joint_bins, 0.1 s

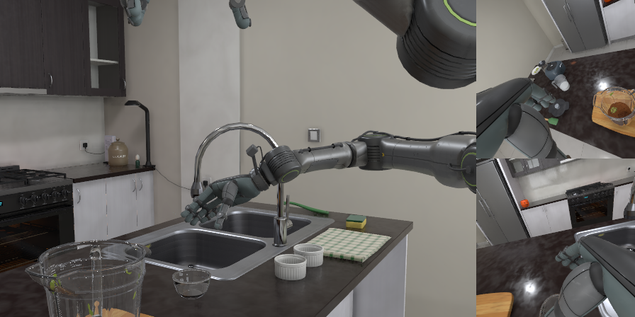R joints -3 89 114 41 -48 121, 616 -622 191, 65 34 -68, 47 -88 0, 114, tips 18 -13 147, 25 124 148, 5 125 149, -15 125 145, -34 123 122. L joints 117 1 41 11 -116 31, 704 -93 585, 0 0 -100, -100 0 0, 114, tips 18 13 147, 25 -124 148, 5 -124 149, -15 -125 145, -33 -123 122. Torso joints 732. Camera 775 503 466, -22 -97 -11, -98 22 0

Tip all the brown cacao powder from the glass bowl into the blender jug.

done
